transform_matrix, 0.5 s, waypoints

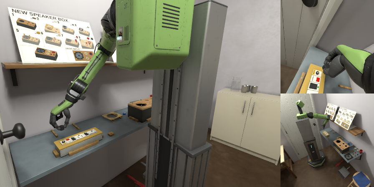R 289 -403 909, 0 1 -100, 100 4 0, 13, tips 15 33 124, 23 61 125, 5 61 125, -10 43 56. Base. Camera 311 381 1271, -52 -82 -25, -85 53 3
matrix: -0.037 0.999 -0.002 0.289 0.999 0.037 0.008 -0.403 0.008 -0.001 -1.000 0.909; gripper: 0.013; thumb: 0.015 0.033 0.124; index: 0.023 0.061 0.125; middle: 0.005 0.061 0.125; ring: -0.010 0.043 0.056
base: 0.000 0.000 0.000

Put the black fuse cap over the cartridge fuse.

matrix: -0.036 0.999 -0.003 0.288 0.999 0.036 0.008 -0.403 0.008 -0.002 -1.000 0.886; gripper: 0.000; thumb: 0.016 0.050 0.118; index: 0.022 0.051 0.122; middle: 0.006 0.053 0.121; ring: -0.010 0.042 0.057
